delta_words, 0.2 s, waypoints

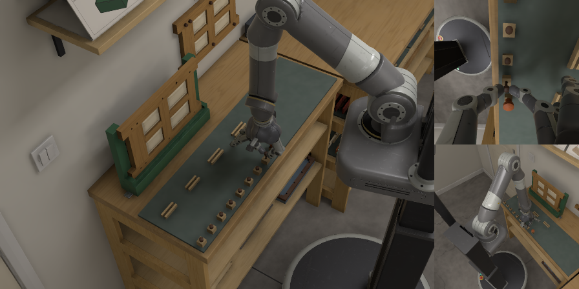R 95 1439 1242, 7 99 12, -82 -1 57, 8, tips 0 -17 175, 30 112 167, 0 15 178, -30 112 168. Base. Camera 1505, -4 75 66, 100 5 0

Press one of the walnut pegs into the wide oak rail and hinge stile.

R left 3 up 23 near 2 tipaway 2 cw 3 tipleft 3 close 8t500509497i500496503m500486494r500502499 B500500500
